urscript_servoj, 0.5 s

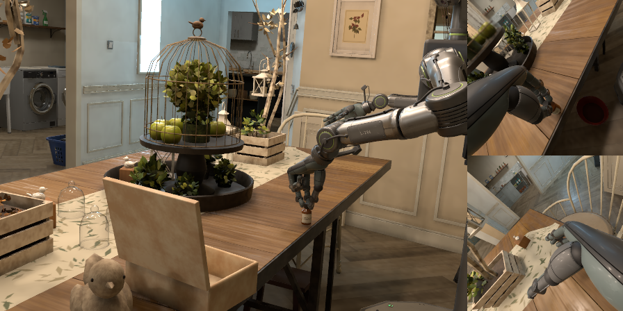R joints -4 68 100 67 -30 87, 618 -577 195, 58 69 -43, 65 -72 -26, 114, tips 18 -13 147, 25 124 148, 5 125 149, -15 125 145, -33 123 122. L joints -28 77 120 79 -37 -19, 367 513 69, -1 1 -100, -83 56 1, 7, tips 18 -41 147, 28 -65 148, 7 -69 148, -12 -51 67, -26 -49 61. Torso joints 722. Camera -90 1992 499, 43 -88 -19, -89 -44 6
servoj([-0.0758, 1.1858, 1.7463, 1.1710, -0.5184, 1.5187]) # right
rq_move(0) # right
set_thumb([0.018, -0.013, 0.147]) # right
set_index([0.025, 0.124, 0.148]) # right
set_middle([0.005, 0.125, 0.149]) # right
set_ring([-0.015, 0.125, 0.145]) # right
set_little([-0.033, 0.123, 0.122]) # right
servoj([-0.4864, 1.3515, 2.0983, 1.3826, -0.6479, -0.3310]) # left
rq_move(238) # left
set_thumb([0.018, -0.041, 0.147]) # left
set_index([0.028, -0.065, 0.148]) # left
set_middle([0.007, -0.069, 0.148]) # left
set_ring([-0.012, -0.051, 0.067]) # left
set_little([-0.026, -0.049, 0.061]) # left
set_torso([0.722])

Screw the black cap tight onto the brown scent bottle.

servoj([-0.5274, 1.2922, 2.2629, 0.7068, -0.7579, 0.6167]) # left
rq_move(255) # left
set_thumb([0.018, -0.058, 0.142]) # left
set_index([0.026, -0.058, 0.146]) # left
set_middle([0.007, -0.059, 0.144]) # left
set_little([-0.025, -0.049, 0.061]) # left
